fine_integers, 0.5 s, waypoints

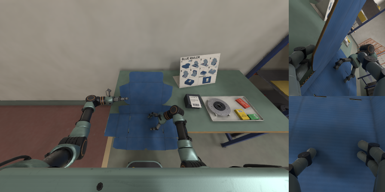R 431 -51 822, 0 68 -74, 99 9 8, 80, tips 0 -49 146, 12 48 147, -12 48 147. L 570 142 955, 23 -96 -15, -61 -27 75, 78, tips 0 49 145, 12 -48 147, -12 -44 146. Base. Head 0 52. Camera 124 0 1545, 62 0 -78, 0 -100 0
43122,-5129,82209,-16883,-19095,-7391,7951,0,-4894,14556,1151,4758,14685,-1151,4777,14690,57023,14184,95465,17285,-4142,6957,7774,0,4917,14538,1152,-4776,14689,-1152,-4358,14649,0,0,0,-3,8996

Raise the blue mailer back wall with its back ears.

43020,-5065,80822,-16922,-19104,-7242,7883,0,-4550,14611,1151,4789,14684,-1152,5372,14770,63174,15381,87508,19092,-93,6275,7931,0,4934,14547,1151,-4813,14688,-1152,-4677,14686,-1,1,-2,-22,8994
